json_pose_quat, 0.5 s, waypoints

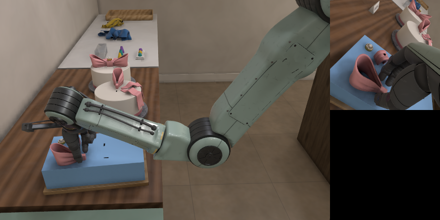R 611 236 979, 0 0 -100, 67 -74 0, 25, tips 19 34 149, 31 78 150, 8 78 150, -13 48 80. Base. Camera 14 631 1523, 50 -70 -51, -82 -58 -1
{"arm": {"position": [0.611, 0.236, 0.979], "rotation": [0.001, -0.933, -0.361, 0.002], "gripper": 0.025, "thumb": [0.019, 0.034, 0.149], "index": [0.031, 0.078, 0.150], "middle": [0.008, 0.078, 0.150], "ring": [-0.013, 0.048, 0.080]}, "base": [0.000, 0.000, 0.000]}

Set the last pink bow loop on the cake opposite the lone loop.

{"arm": {"position": [0.611, 0.235, 0.973], "rotation": [0.001, -0.933, -0.361, 0.001], "gripper": 0.023, "thumb": [0.019, 0.036, 0.149], "index": [0.031, 0.077, 0.150], "middle": [0.008, 0.076, 0.150]}}
